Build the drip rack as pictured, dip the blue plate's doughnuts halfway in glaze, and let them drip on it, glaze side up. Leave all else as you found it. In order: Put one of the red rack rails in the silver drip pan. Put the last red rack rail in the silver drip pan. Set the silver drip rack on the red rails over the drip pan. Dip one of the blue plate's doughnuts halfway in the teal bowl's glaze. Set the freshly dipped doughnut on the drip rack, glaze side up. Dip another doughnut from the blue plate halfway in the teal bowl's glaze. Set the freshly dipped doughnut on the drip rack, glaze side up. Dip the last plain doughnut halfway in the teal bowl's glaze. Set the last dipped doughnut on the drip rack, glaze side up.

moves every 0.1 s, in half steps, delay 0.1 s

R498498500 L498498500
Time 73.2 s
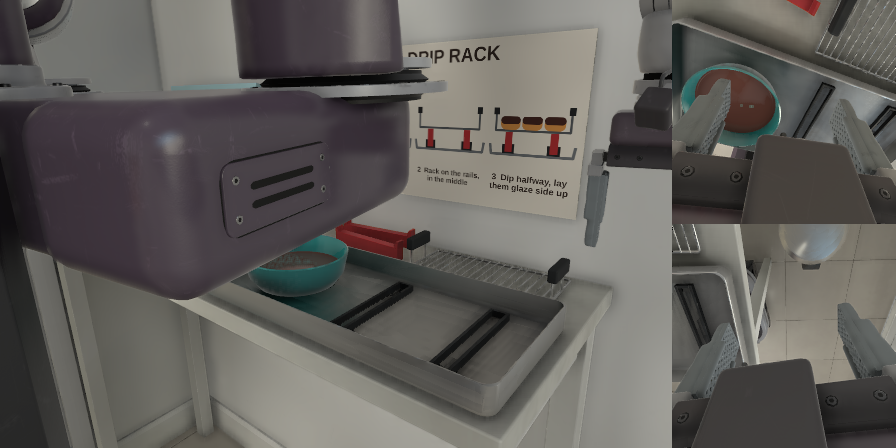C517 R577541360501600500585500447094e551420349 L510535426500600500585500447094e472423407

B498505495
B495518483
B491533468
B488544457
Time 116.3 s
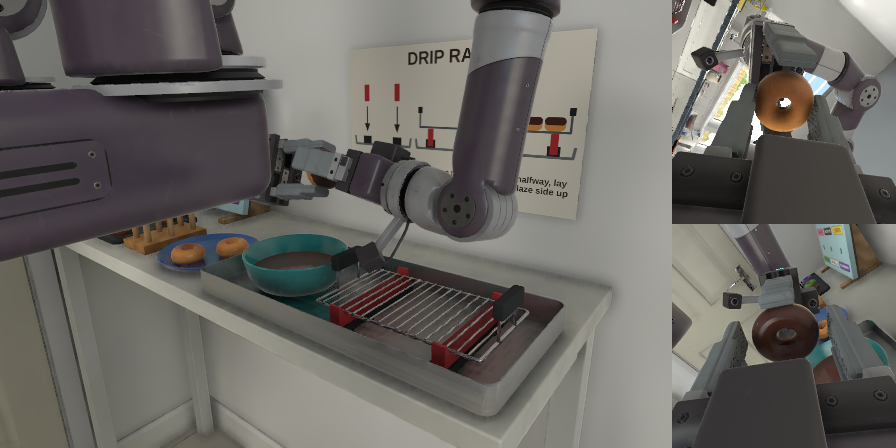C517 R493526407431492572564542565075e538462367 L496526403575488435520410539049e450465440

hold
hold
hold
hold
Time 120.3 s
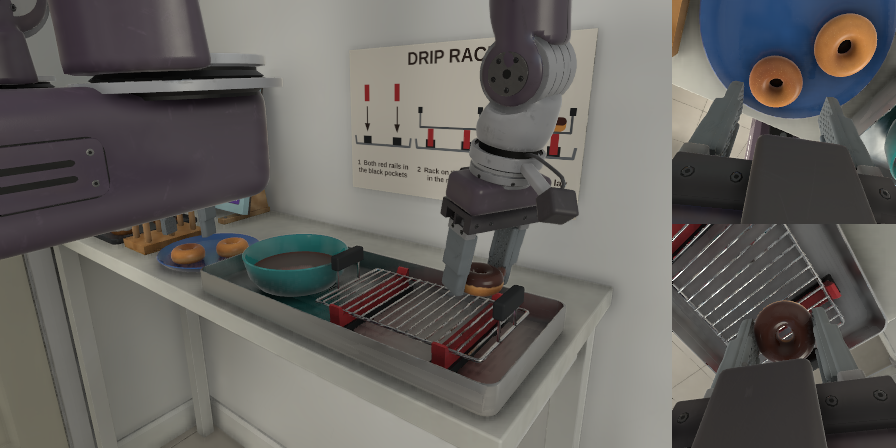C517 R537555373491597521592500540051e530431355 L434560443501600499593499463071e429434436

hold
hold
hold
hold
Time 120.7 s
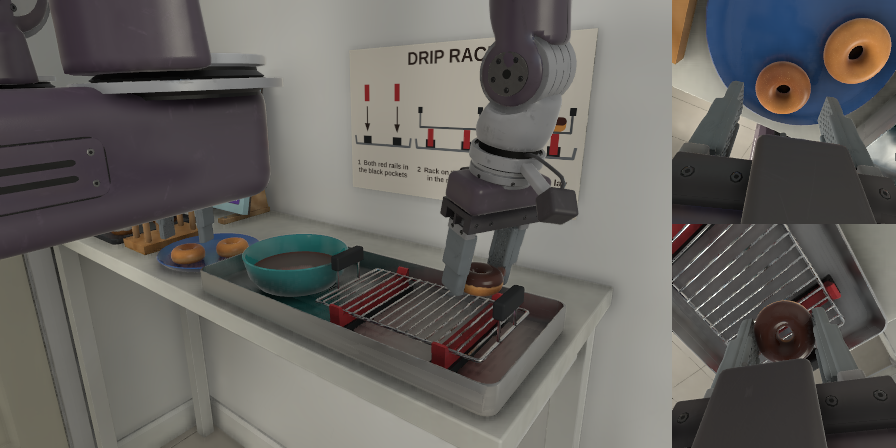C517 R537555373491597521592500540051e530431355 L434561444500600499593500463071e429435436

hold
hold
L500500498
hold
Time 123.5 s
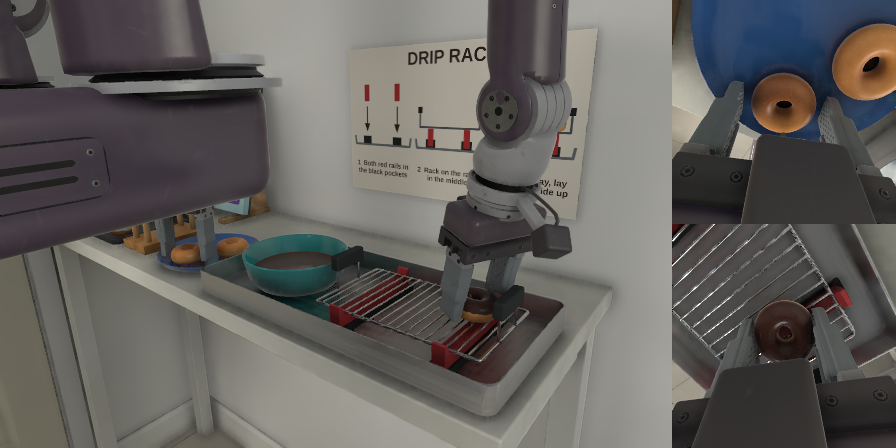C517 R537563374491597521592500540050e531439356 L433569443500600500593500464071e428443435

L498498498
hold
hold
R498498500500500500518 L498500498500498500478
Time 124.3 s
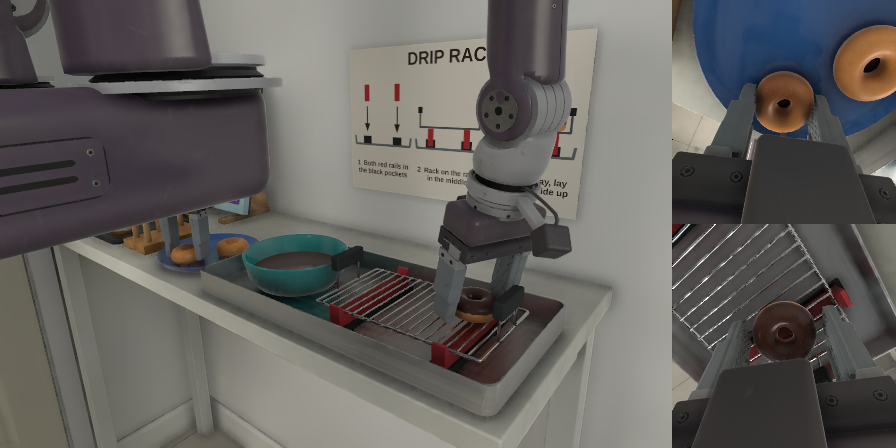C517 R537563374491597521592500540068e531438356 L433569443500600500595500467049e429443435

R501490496 L500486498
R501480496 L505472495500498500500
R499470494 L514460491500496500500
R501456494 L532450482500494500500
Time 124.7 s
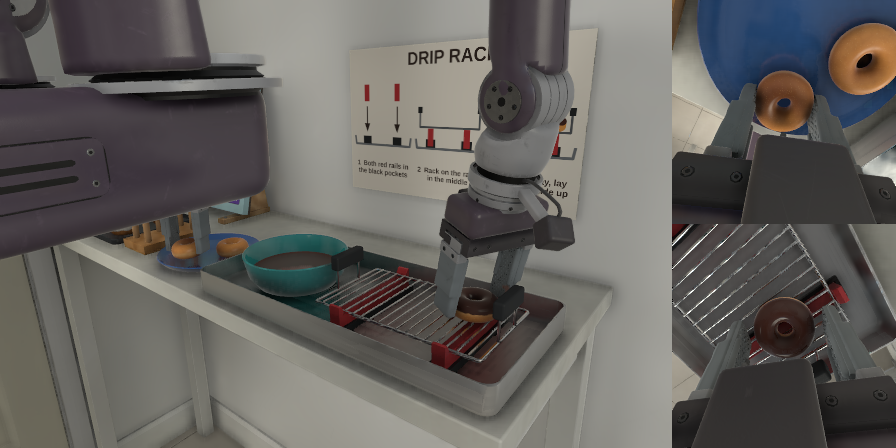C517 R537559373491597521592500540068e531435355 L435564442500600500595501469049e430438434

R499448494 L548448471500492500500
R499448496 L569454460500488500500
R500452498 L585464451498486500500
R500464500 L594478447498486500500
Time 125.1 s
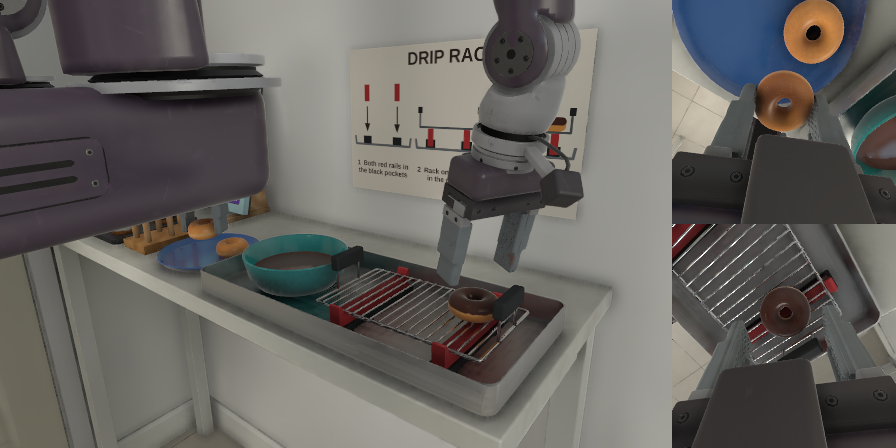C517 R537549372491597521592500540068e528425353 L448554435499600501597501477049e442428429

R498476500 L597488443498486498500
L597494443498486498500
L595498443498486498500e557504440
Re504502501 L588506448498486498500e538516442
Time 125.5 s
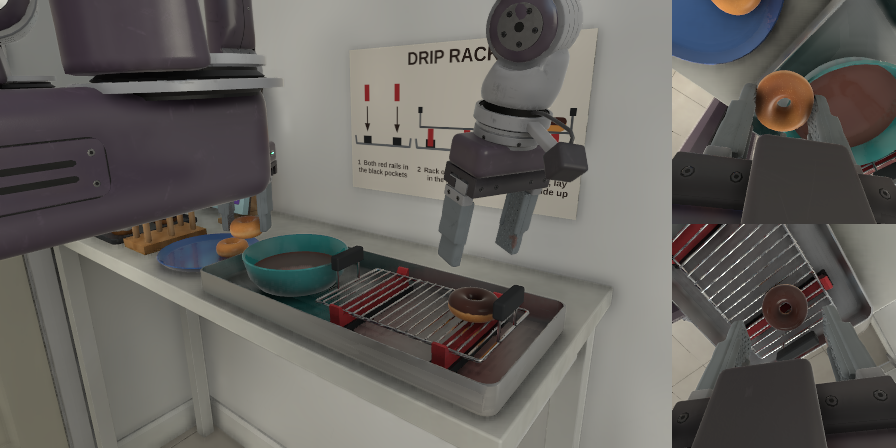C517 R538546372491597521592500540068e527422353 L468553423500600501599500487049e459427419

Re504502501 L578512454498486500500e526526450
R496496499e504500501 L568520456494486499500e526532460
L555524460494486497500
L529522479498490500500
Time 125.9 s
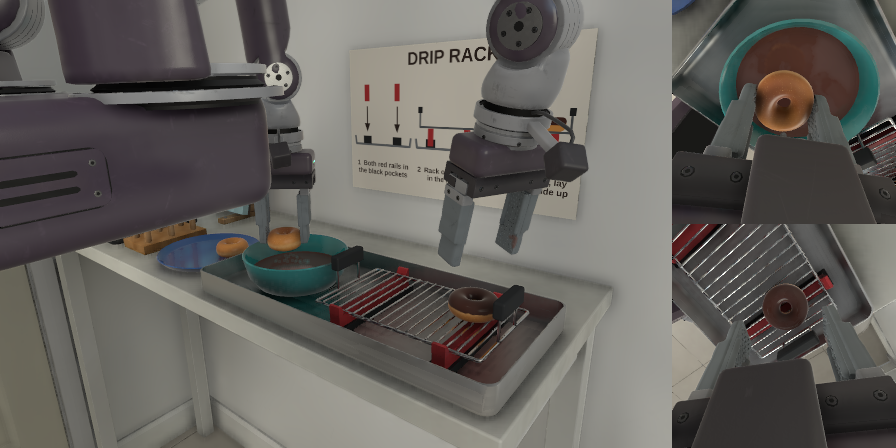C517 R537545372491597521592500539068e528422353 L481557416500600500600500496049e464432411

L512514492
L502506498500498498500
L498502500
hold
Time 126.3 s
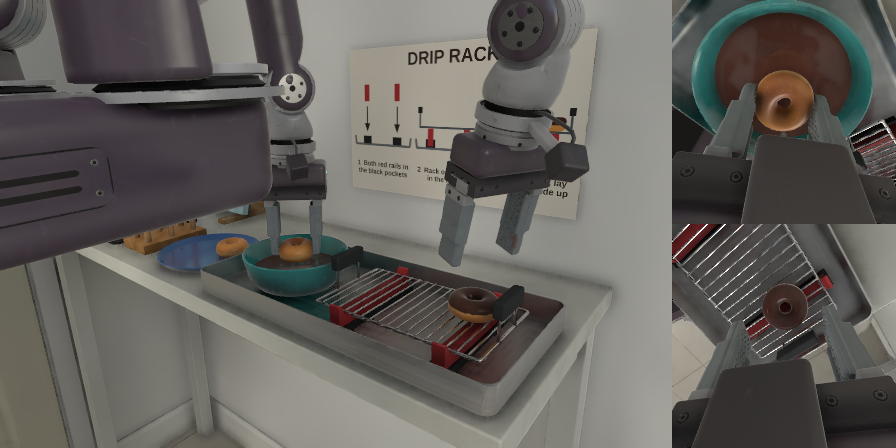C517 R537546372491597521592500540068e528422353 L483559415500600501600500499049e466434410

hold
R498500500500500500507 L498500500
L498504500
L496508499
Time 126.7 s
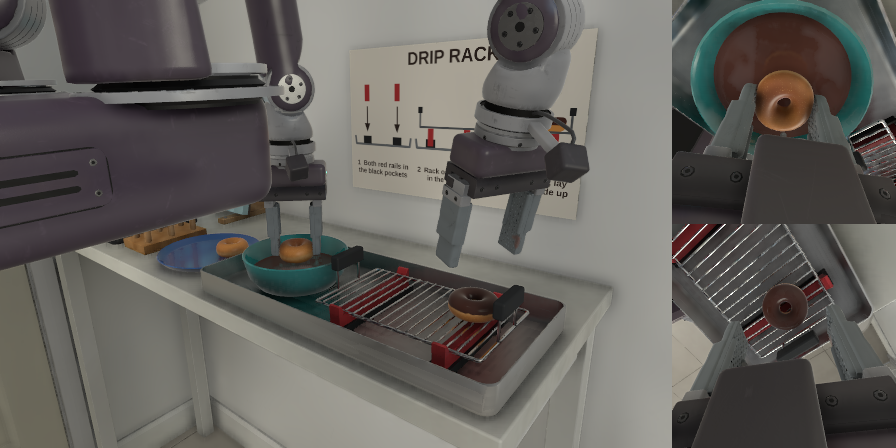C517 R538546372490597521592500540075e528422353 L483559415500600500600500498049e466435410

L496512499
L496516497498500500500
L496520497
L496518499
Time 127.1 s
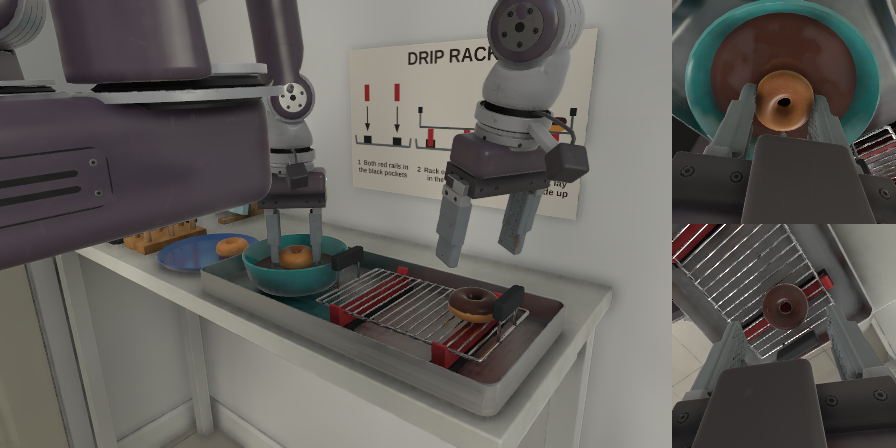C517 R537546372490597521592500540075e528422353 L483563415500600500600500498049e468438411

L496514499
L498510500
L498506500
L498502500
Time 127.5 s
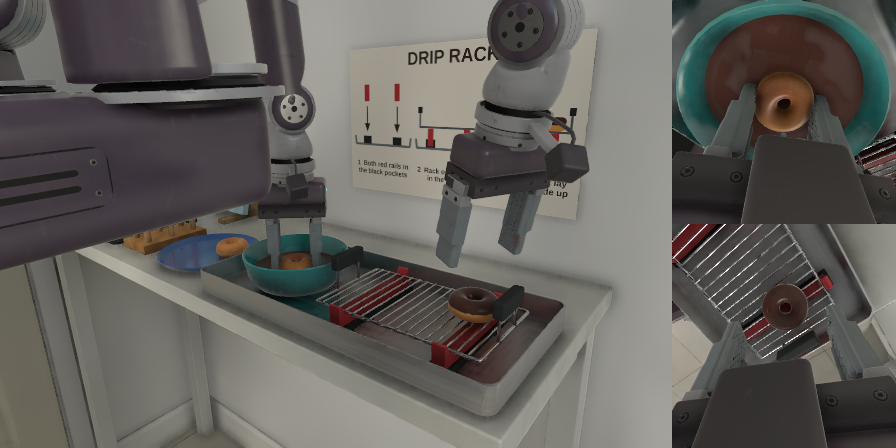C517 R537546372490597521592500540075e528422353 L483565415500600500600500498049e469440411

hold
hold
hold
L498494500
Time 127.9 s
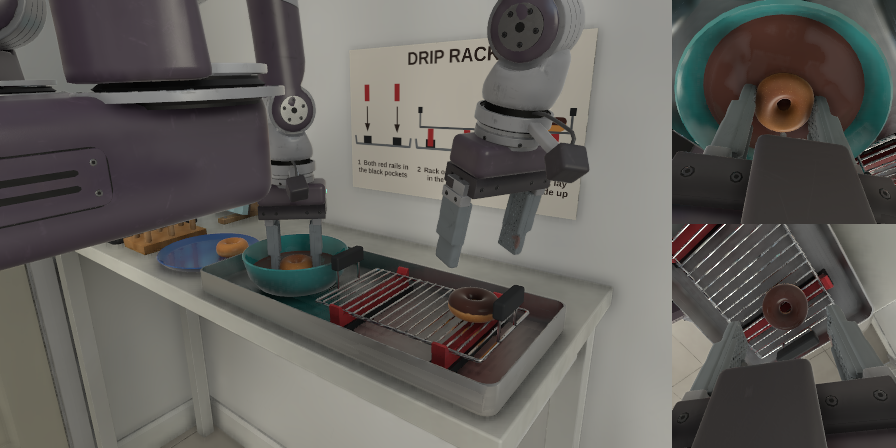C517 R537546372490597521592500540075e528422353 L483566415500600500600500498049e469441411

L498490500
L498480502504500501500
L496472501506500503500
L496464501508500502500
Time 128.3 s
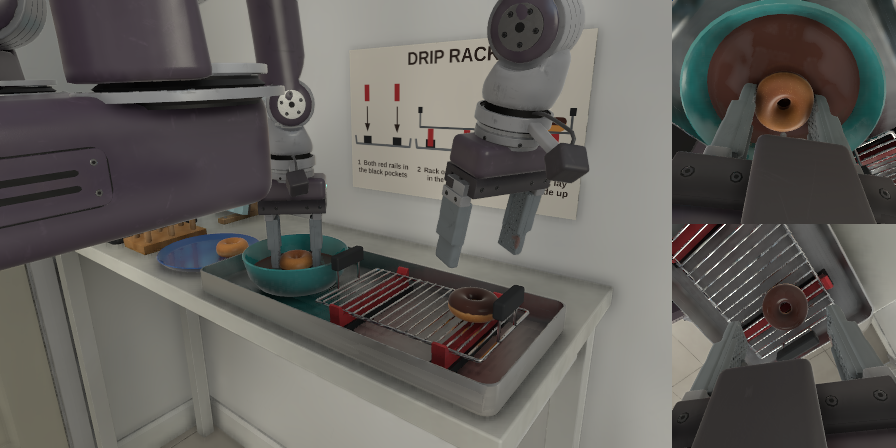C517 R537546372490597521592500540075e528422353 L483562415499600502600501498049e468437410

L500460502511500498500
L502462502506500491500
L504468499500502482500
L505474497493502474500
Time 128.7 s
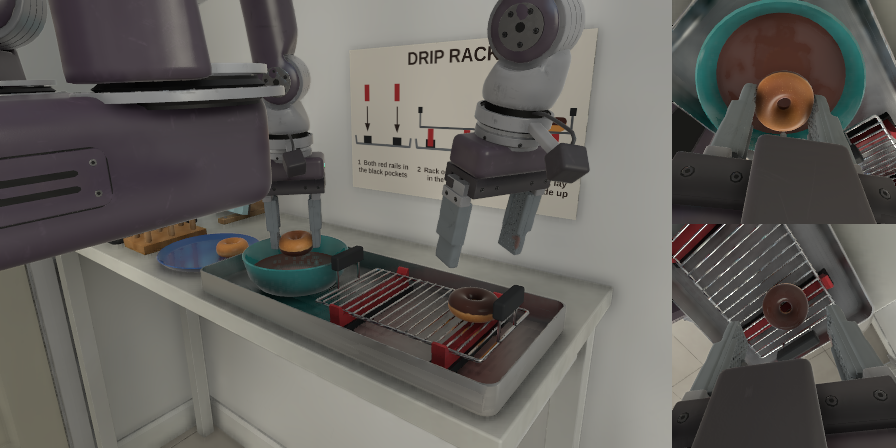C517 R537546372490597521592500540075e528422353 L484555415506600505600494498049e462431407

L509478496490502467500
R493496503502500502500 L509482496486504465500
R489492506505500505500 L509480494485504462500
R481488513512500512500 L508480491485504462500
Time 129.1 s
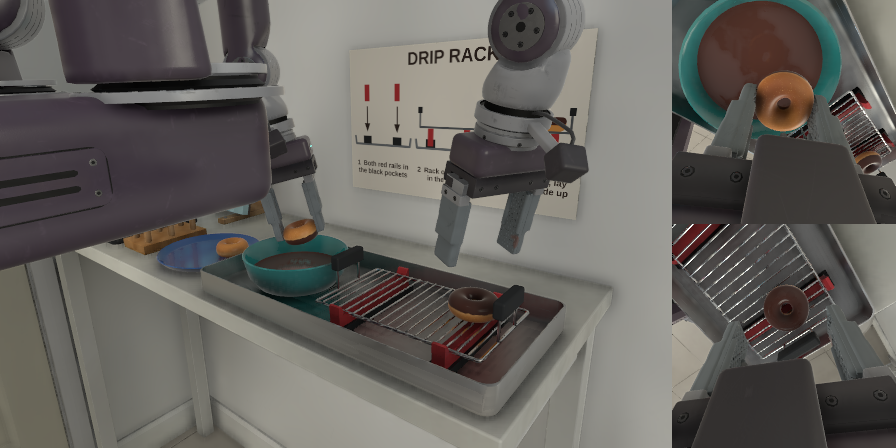C517 R537545373489597523592501540075e528422353 L486550414530595496595470497049e459427413

R472484519519500520500 L507480493485504462500
R465480524524500525500 L509478494485504464500
R462476527525500527500 L510478492482504466500
R462476529527500530500 L510478490480506468500
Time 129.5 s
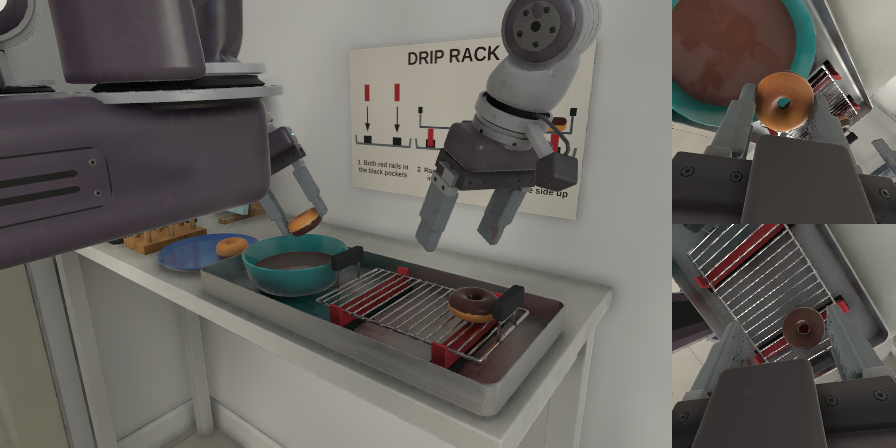C517 R530542377473589536591511541076e530423350 L488546412552584484585447499049e456429421

R462476529529500530500 L508480489477510469500
R460476529529500530500 L508478489476510469500
R460478529527500530500 L508476489476510469500
R460480529527500530500 L508476489476510469500
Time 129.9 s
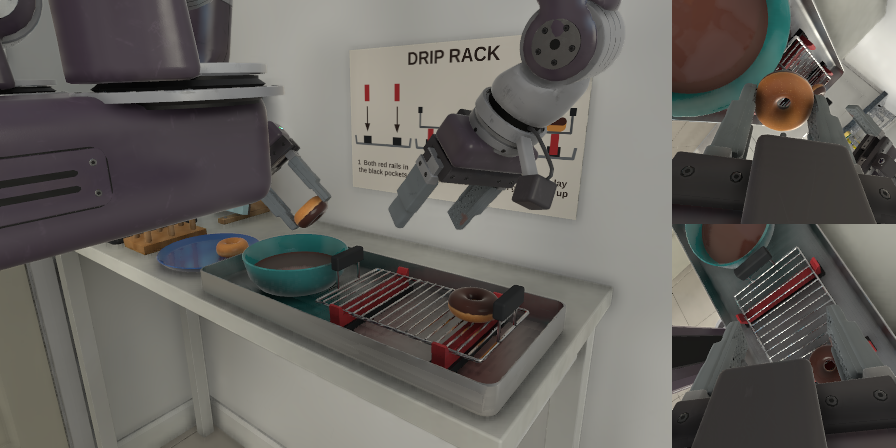C517 R523537383456573552587522544076e535427348 L490541410567567468571430504049e453435431

R460482527529500530500 L508476489476510469500
R460482527529500530500 L508476489476510469500
R460484527527500530500 L506476489477512469500
R460484527527500530500 L506474489477512471500
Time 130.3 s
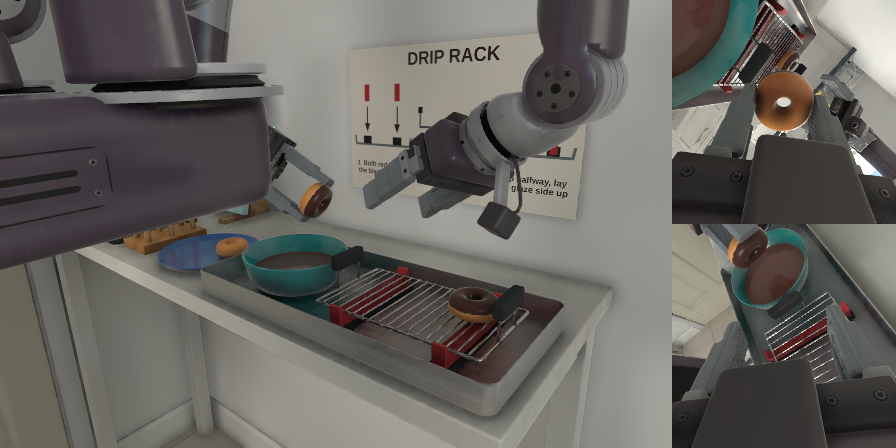C517 R515534389442551564581531549076e540436349 L492537408576544452555418513049e451443440

R460484527527502530500 L506474489475510471500
R461482525529502530500 L506474489476510469500
R462482525527500530500 L504474491477510469500
R462482525527500530500 L504474491477510469500
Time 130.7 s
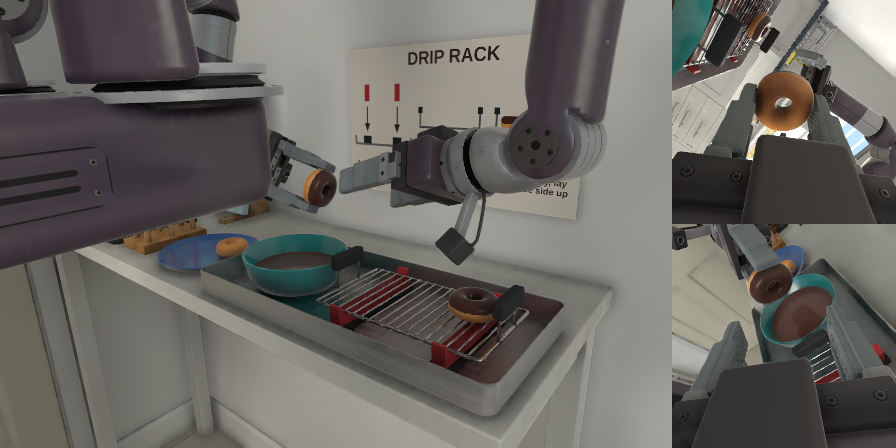C517 R507530395434524571574538556076e544448352 L494531406579518441539411524049e451453445

R463484523527500530500 L502474492475510471500
R468486520525502527500 L502476492477508473500
R472486517522502523500 L501478494482508476500
R479488512515500515500 L501484494487506483500
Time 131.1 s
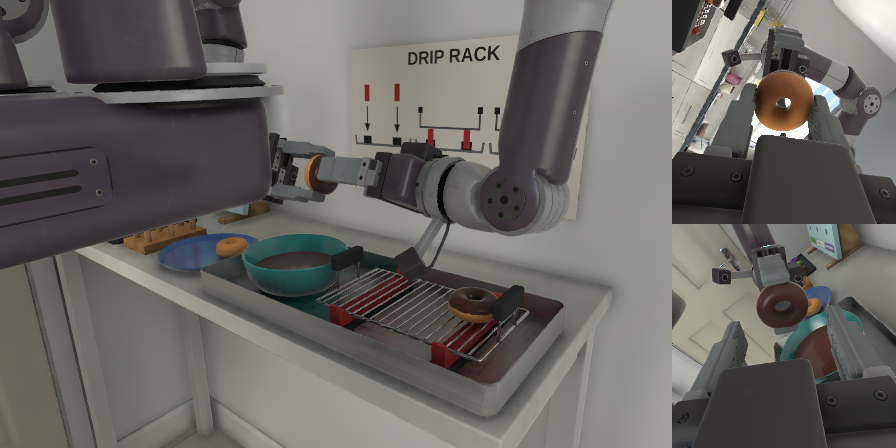C517 R500528399432498573566541563076e544460358 L495527404576494435524410536049e453463446

R486494508508500510500 L499490496492504488500
hold
R496498499502500502500 L498498500498500498500
hold
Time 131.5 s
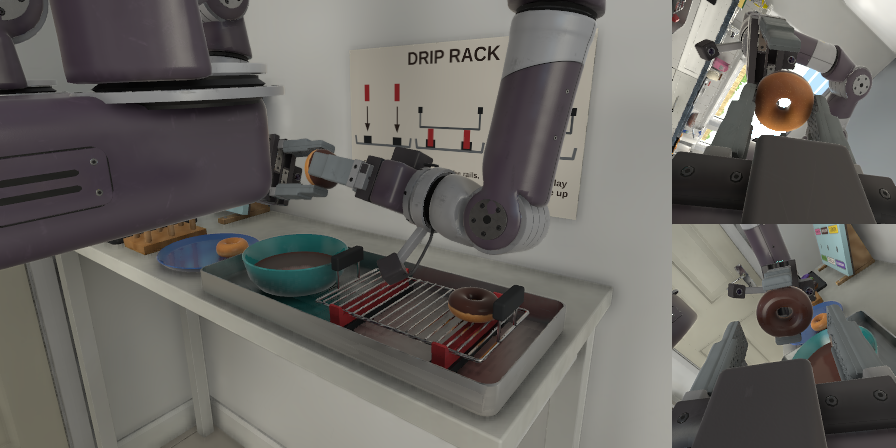C517 R499527401432492573564542564075e544464360 L495526404574487434520410539049e453465446

hold
R495498503
R491498506
R486496511
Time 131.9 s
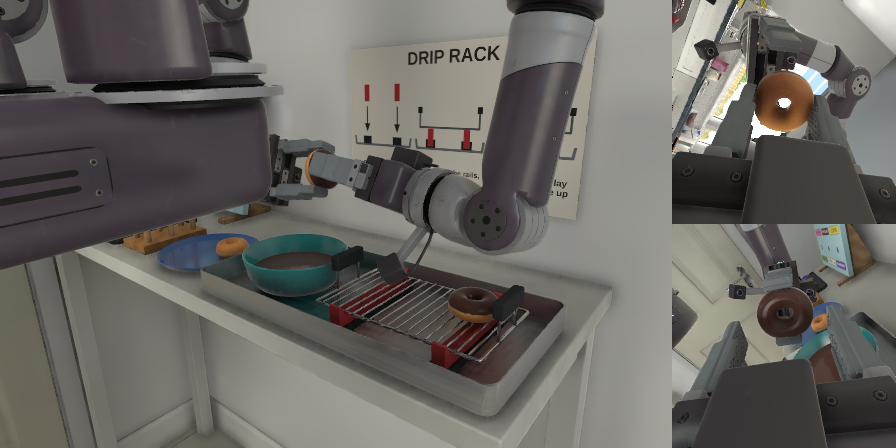C517 R498527401432492573564542564075e544464361 L495526404574487434520410539049e453465446

R483496515
R482496517
R480496517
R483496515
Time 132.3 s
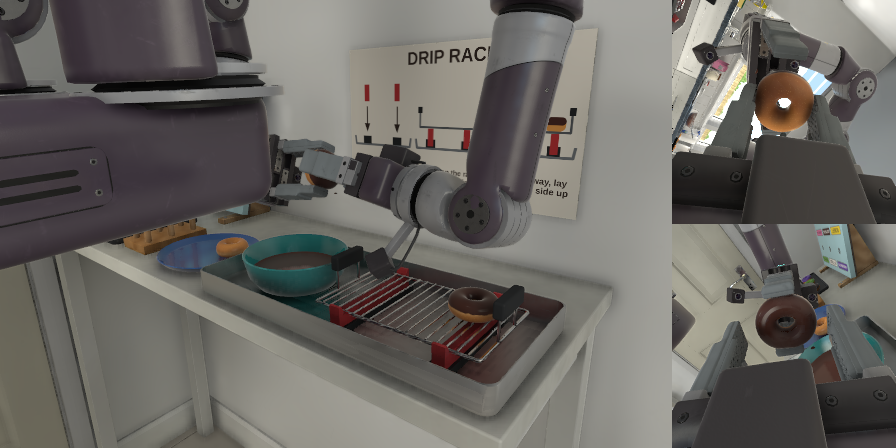C517 R495526405432492573564542564075e541463365 L495526404574487434520410539049e453465446

R485496513
R490498508
R493498505
L498498498
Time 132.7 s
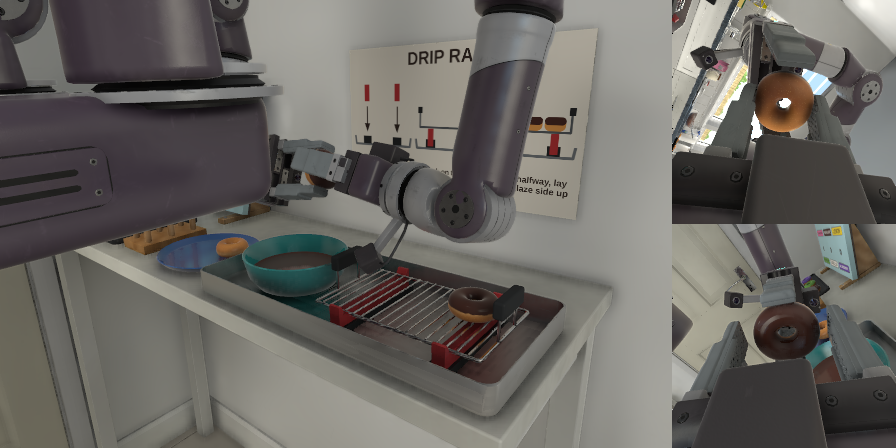C517 R493526407432492573564542565075e539463368 L495526404574487434520410539049e453465446

hold
hold
hold
R498498498500502500475
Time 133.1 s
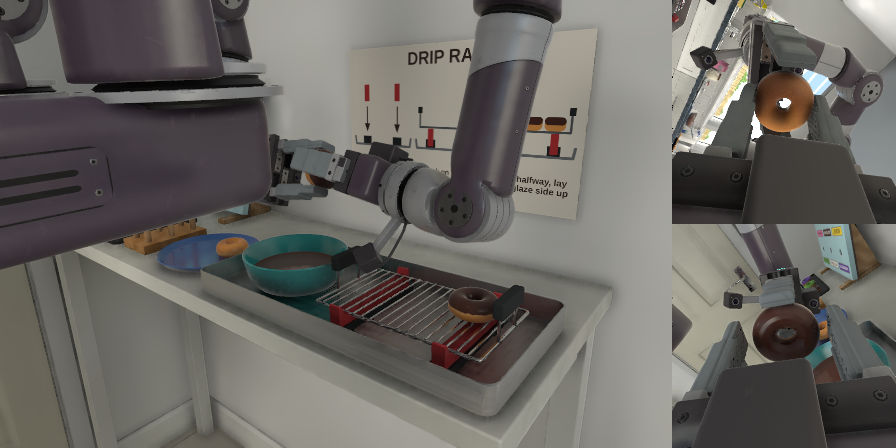C517 R493526407432492573564542564075e539463368 L495526404574487434520410539049e454465446

R500498498 L500498498
R501498496500500500500 L501498496
L501498496
hold
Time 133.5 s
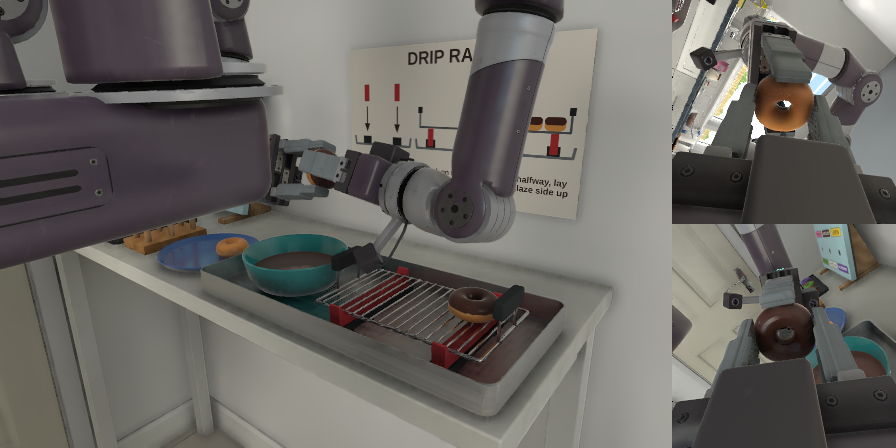C517 R493526407432492573564542564051e540463368 L495526403574487434520410539049e454465445

R498500500
hold
hold
L498498500500500500522
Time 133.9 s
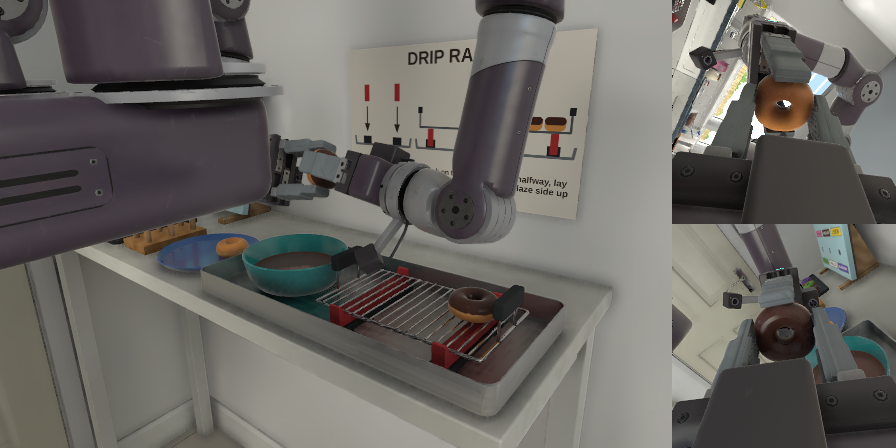C517 R493526407432492573564542564051e540463368 L495526403574487434520410539049e454465445

hold
hold
hold
R498498498
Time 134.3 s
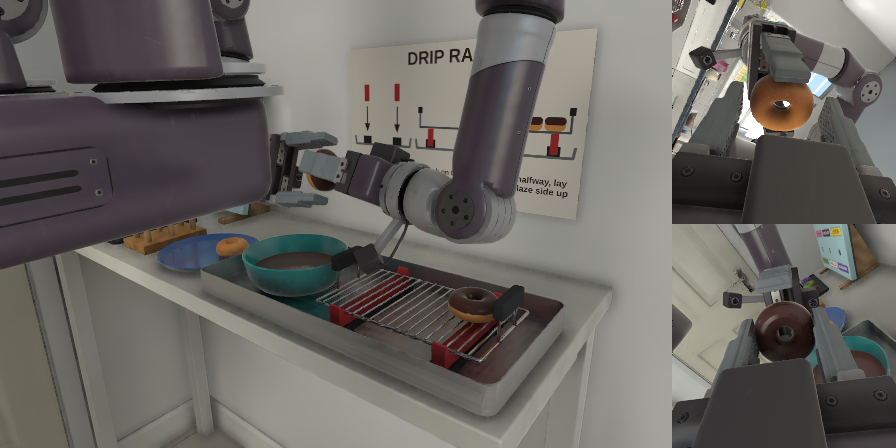C517 R493526407432492573564542564051e540463368 L495526403574487434520410539071e454465445

R501498496 L496500501
R503500494 L491500506
R508504489497500495500 L483504513501496504500
R513508484492500490500 L478506518502494511500
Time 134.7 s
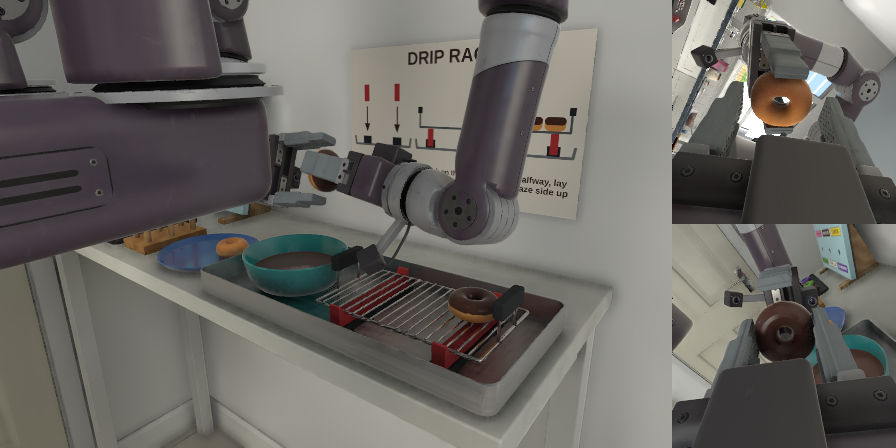C517 R495527406432493573565542564051e541463366 L494526405575488435520410539071e452465447

R518514479485500483500 L477510522502490519500
R522518480480500478500 L477512524501488527500
R525522478477498473500 L479514524502486533500
R525524478473498470500 L481516525504484533500
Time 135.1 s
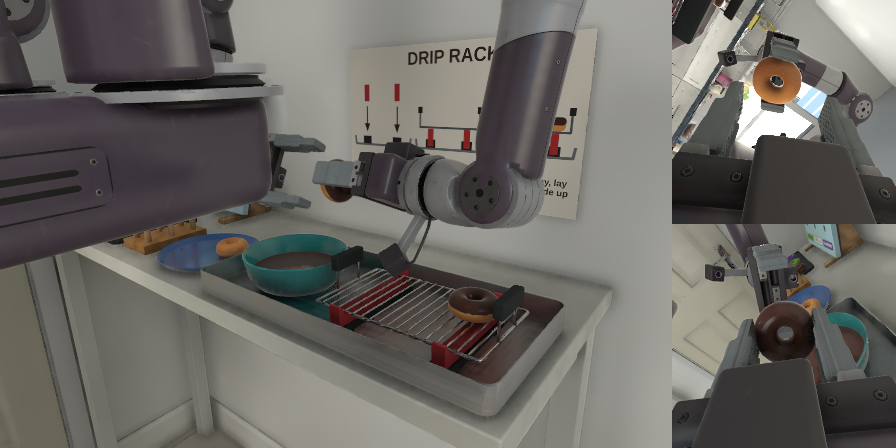C517 R499531401433513573571540559051e542455360 L490529410581503441533415541071e446460451

R525524478473500470500 L481516525503482535500
R525524476473500470500 L479516524503482535500
R525524476473500470500 L479516524503482535500
R525524476473498470500 L479516524503482535500
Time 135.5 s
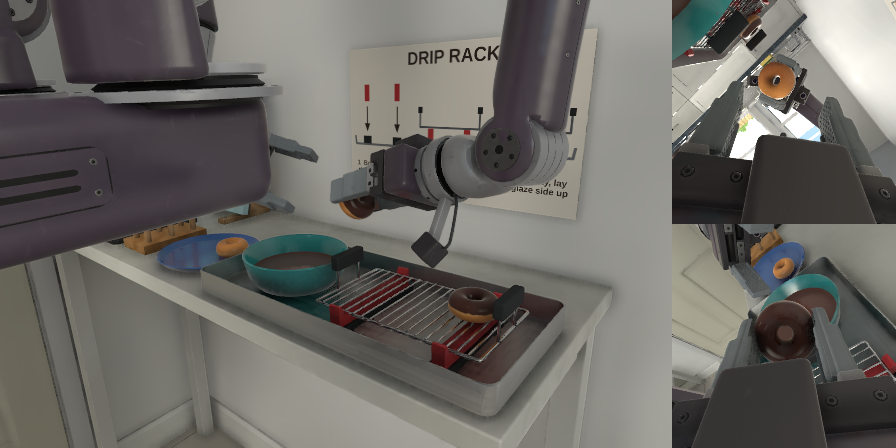C517 R505536397438540568579534551051e540444356 L486533415584525452548424544071e440451451

R527522477473498470500 L477516524503484537500
R529522475473500470500 L477516524503484537500
R529522475473500470500 L477516524503482535500
R528522473473498470500 L477516524503482535500
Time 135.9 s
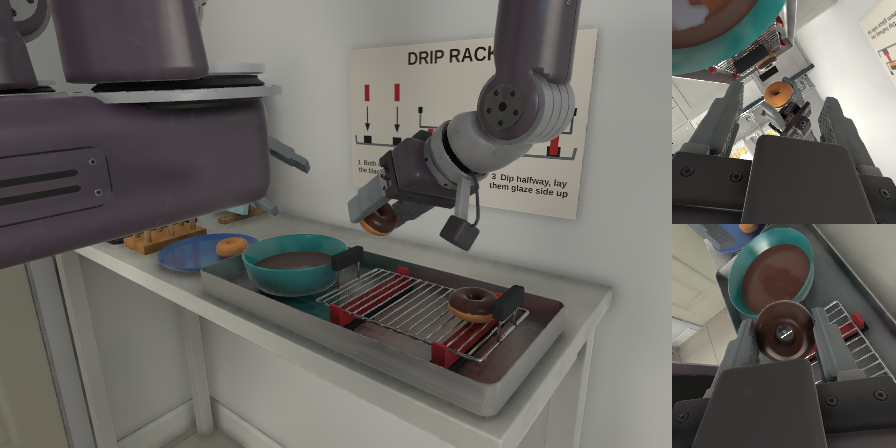C517 R511541392449564558585526546051e536435356 L481536421580548464560437549071e438441449

R528522473473498470500 L475516524503484535500
R529522475473500470500 L475516524503484535500
R529522475473500470500 L473516523503482535500
R527520475473500470500 L473514523503482535500
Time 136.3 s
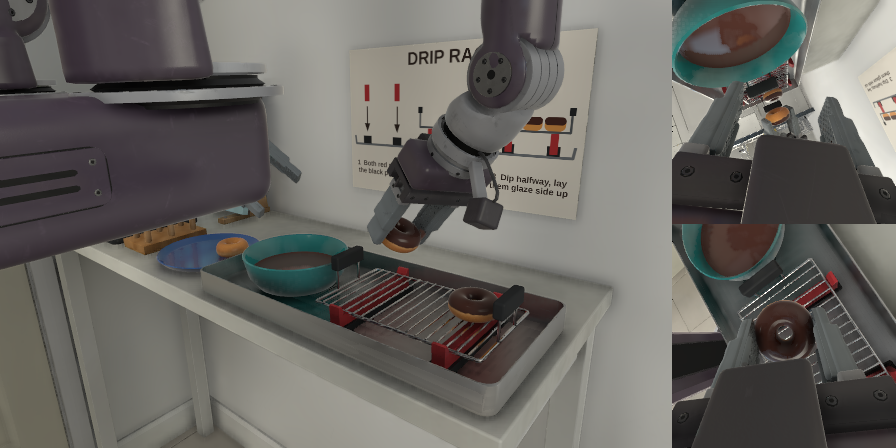C517 R518546387465583544589516542051e531430357 L476540426569567474567452556071e437433445

R523524476473500470500 L473514523505482538500
R518528481475500471500 L473514523505484538500
R513528486477500473500 L473514523503484535500
R508524491478500477500 L471512523503482535500
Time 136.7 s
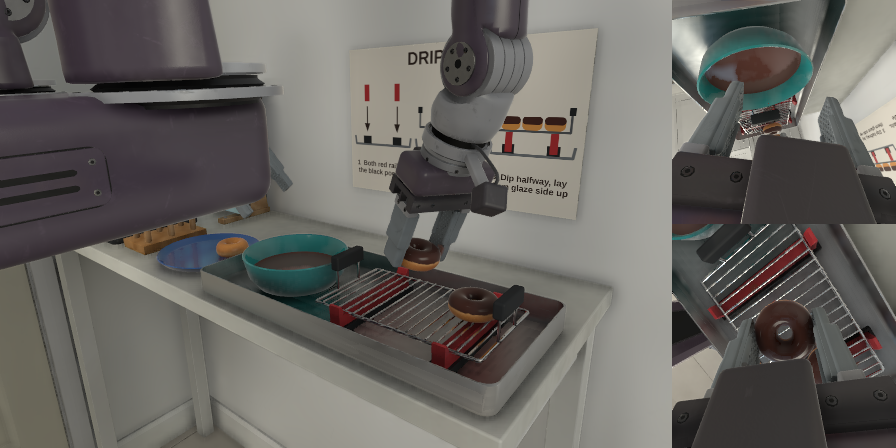C517 R522552383483594528592505540051e526429362 L471543431552584484570469564071e439426440

R503518494485500483500 L469514524503482537500
R499512496490500490500 L466518526503482537500
L463524532505480536500
L458530537506480534500
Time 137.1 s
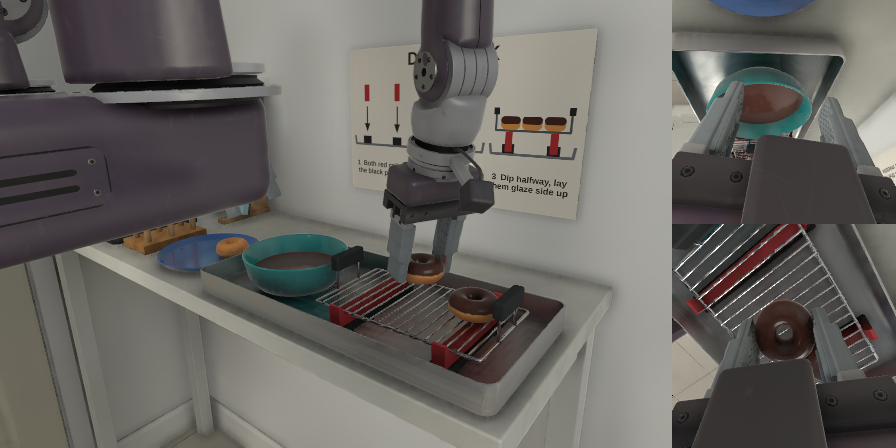C517 R523555382491597520592500540051e521430365 L464547437531595491567485573071e442424437

L451536541506478534500
L451540543506478532500
L454542538506480530500
L462540529505484525500
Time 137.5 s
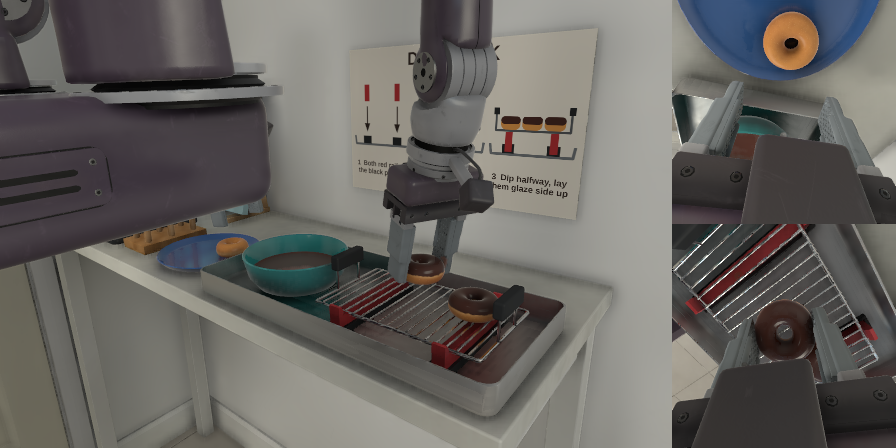C517 R523555383491597520592501540051e521430365 L455556446509600498557496582071e444430441

L476532520504490519500
L486524511502494513500
L495512505
hold
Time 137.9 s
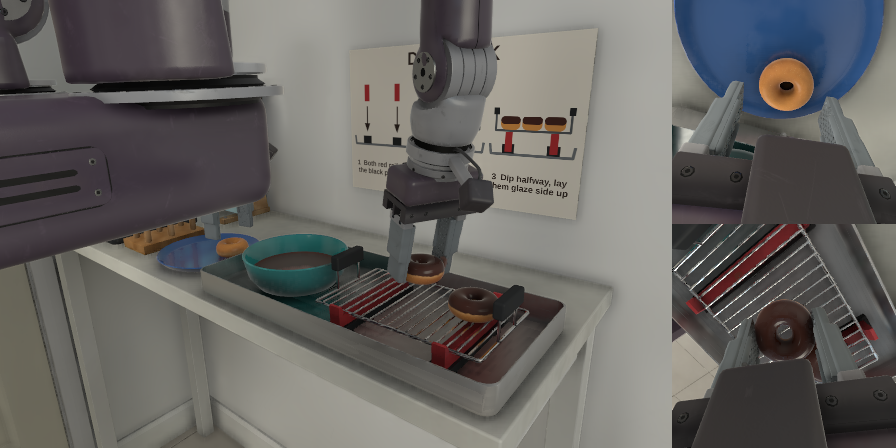C517 R523555382491597521592501540051e521430365 L451561449500600499552501585071e446435443

hold
hold
hold
R500502498 L498502500
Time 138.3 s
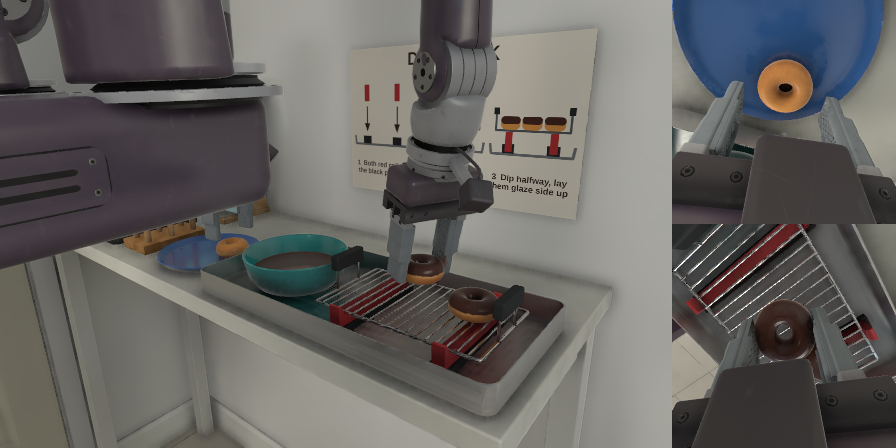C517 R523555382491597521592501540051e521430365 L451561449500600500553500585071e446435443

R500508498 L500508500502500500500
R500514498 L500514500
R500518498500500498500 L500518498
R500520498 L500520500500498498500
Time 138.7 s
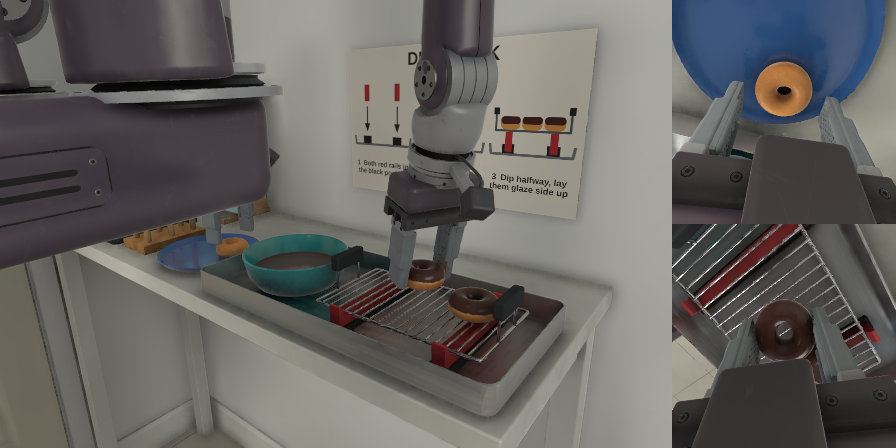C517 R523558382491597520592500540051e522433365 L452564449499600500553500585071e446438442

R502520498 L500522500
R500518498 L500520500
R498514498 L500516498
R498508498 L498508498
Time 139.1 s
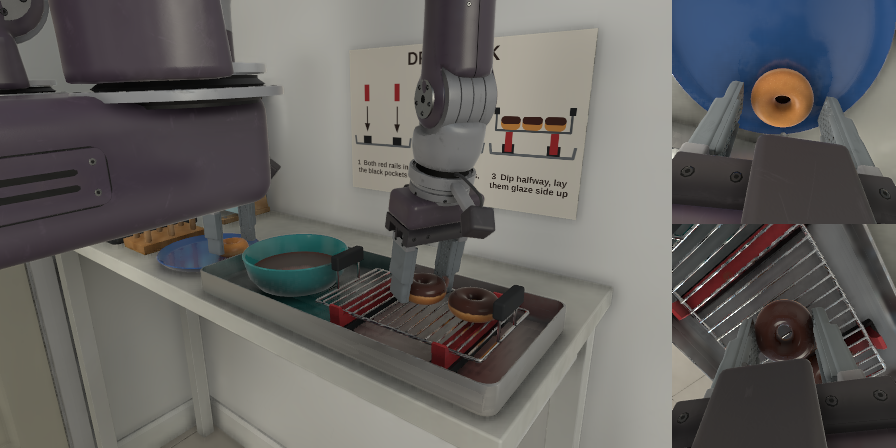C517 R523562382491597520592500540051e523437366 L452568449500600500552500586071e445442442

R500504500 L498504498
hold
L498500500
hold
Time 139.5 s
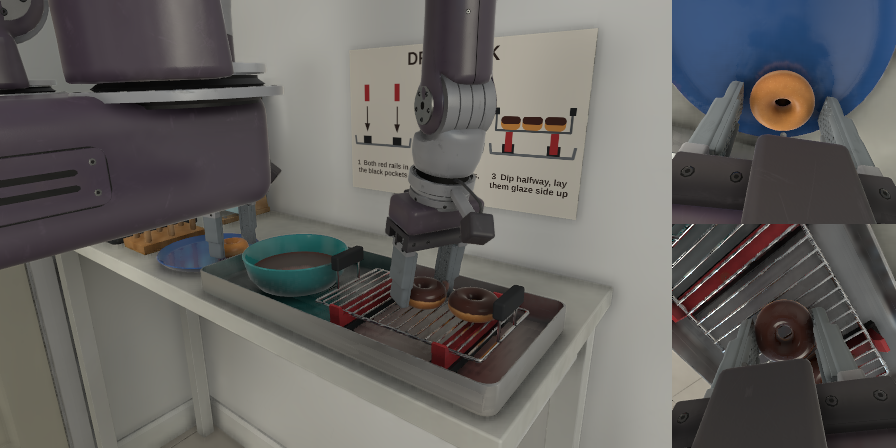C517 R524563382491597521592500540051e523437366 L452569449500600500552500586071e445443442

hold
R498498498500498500517 L498498498500504500478
L498498498500506500500
R498500498500500500500 L498500498500506500500
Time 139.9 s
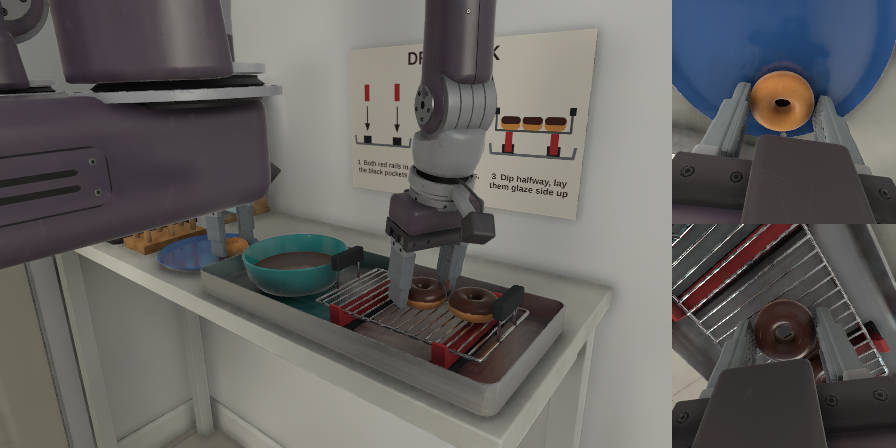C517 R524562382491597520591500541068e523437366 L452569449500600500554500584049e445443442

L498498500500506500500
R498494498 L498494500
R498488498 L498486498
R499478496 L503470493
